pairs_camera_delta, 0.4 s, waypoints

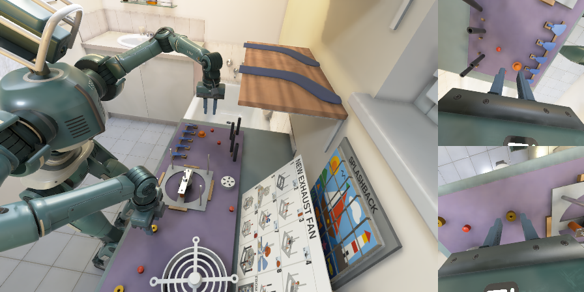R -206 242 647, -8 75 66, 14 -65 75, 39. L -39 -150 897, -7 74 67, -100 -8 -1, 26. Base. Camera 675, 7 -74 -66

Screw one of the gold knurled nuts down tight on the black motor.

R: position x=-1 y=+14 z=+13 grip=-21 | L: position x=+0 y=+0 z=+0 | base forward=+0 left=+0 turn_left=+0.0
